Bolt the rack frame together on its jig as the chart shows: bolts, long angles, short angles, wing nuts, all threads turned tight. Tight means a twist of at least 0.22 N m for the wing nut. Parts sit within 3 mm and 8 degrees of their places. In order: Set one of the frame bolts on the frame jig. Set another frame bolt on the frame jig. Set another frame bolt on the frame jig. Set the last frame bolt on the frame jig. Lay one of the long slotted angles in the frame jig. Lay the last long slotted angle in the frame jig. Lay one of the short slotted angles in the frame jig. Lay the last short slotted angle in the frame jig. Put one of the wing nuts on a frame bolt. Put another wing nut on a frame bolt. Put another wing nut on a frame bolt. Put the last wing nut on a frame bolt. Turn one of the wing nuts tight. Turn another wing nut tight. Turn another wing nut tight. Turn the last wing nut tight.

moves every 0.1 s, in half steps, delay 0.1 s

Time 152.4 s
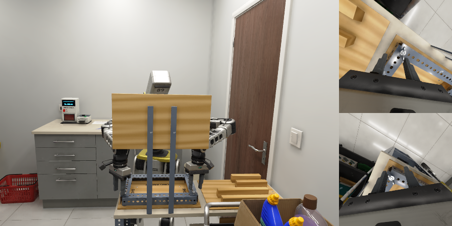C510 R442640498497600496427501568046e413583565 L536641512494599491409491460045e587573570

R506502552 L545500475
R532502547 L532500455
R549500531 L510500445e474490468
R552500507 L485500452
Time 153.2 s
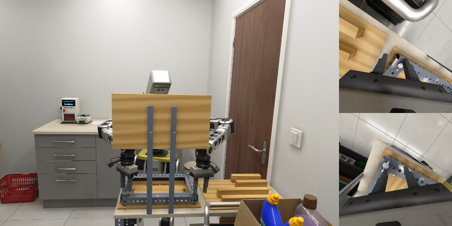C510 R450641504497600496427500569045e411584566 L539641503494600492409491460044e583573565

R451498469 L486500556
R447500495 L513500549
R459500521 L535500529
R482502541 L546500501
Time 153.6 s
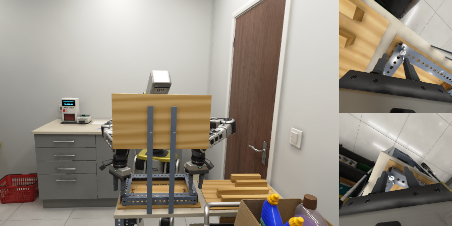C510 R442641498497600496427501568046e413583565 L536641512494599491409491460045e587573570

R506502552e444512513 L546500476
R532502547e477514506 L532500455
R548500530 L512500445
R552500507 L485500452
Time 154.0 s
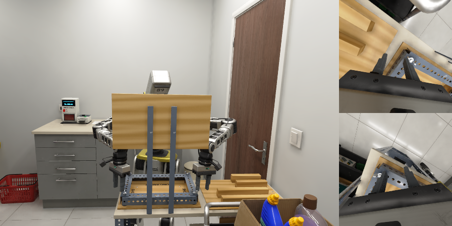C510 R442641507497600495427501569045e401585568 L544641508494599492409491460044e588574571

R541500481 L465502471
R520500460 L454502499
R498498448 L455500525
R470498454 L468500547
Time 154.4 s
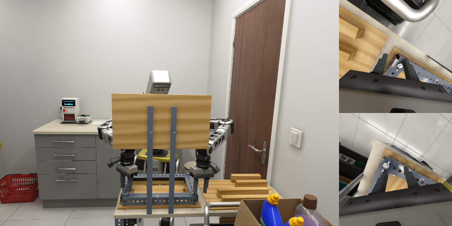C510 R450641504497600496427500569045e411585566 L539641502494599492409491460044e583573565

R453498468 L482500555
R467500484 L494500536502500499500e509494511
R497500497501500498500 L499500504505500497500
R520506504505500497500 L497504480508500494500
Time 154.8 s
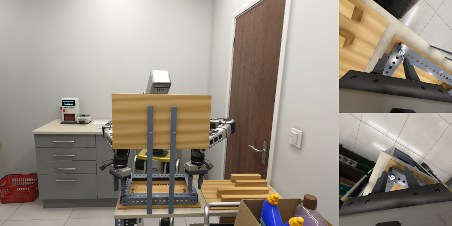C510 R444641497497600496427501568045e416583565 L534641511494599492409492460045e586573568

R531510507505500497500 L496508470510500493500
R529512506505500497500 L495510474510500495500
R520512504 L495510482507500496500
R510508503 L498506491
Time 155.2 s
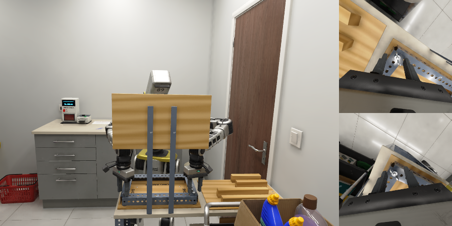C510 R449643498500600499427500568045e422584565 L534643506499600498408498460044e579572561

hold
L500500500
hold
R500500500501500498460 L500500500500502500460
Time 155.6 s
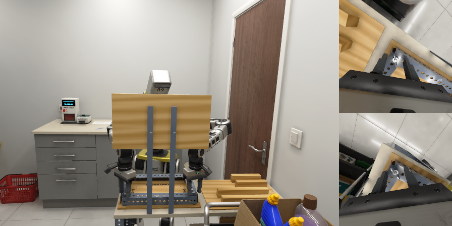C510 R450644498500600500427500569045e423584565 L533644505500600500409500460044e578573560

R500500500501508498460 L500500500500508500460
R500500500500522500474 L500500500500520500466
R500500500499554502500 L500500500500554500500
R500500500500588500500 L500500500500590500500
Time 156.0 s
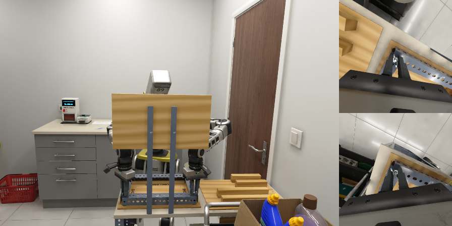C510 R450643498500600500437500577014e423584565 L533644505500600500404500472014e578573560

R500500500500608500500 L500500500500608500500
R500500500500616500500 L500500500500616500500e498494499
R500500500500618500500 L502500501500618500500
R500500500500614500500 L502500501498612499500
